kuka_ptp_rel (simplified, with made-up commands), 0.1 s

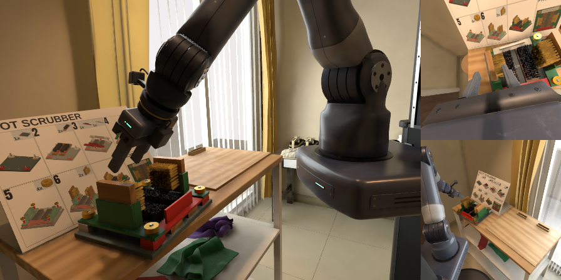R joints -22 38 99 113 -33 105, 563 86 182, 57 -31 -76, -47 -88 1, 50. Torso joints 536. Base. Camera 417 587 314, -4 -98 -20, -100 5 -6

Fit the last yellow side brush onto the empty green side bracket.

PTP_REL {A1 -1.17, A2 -2.76, A3 0.69, A4 2.67, A5 -1.75, A6 -2.34}
GRIP(69.6)
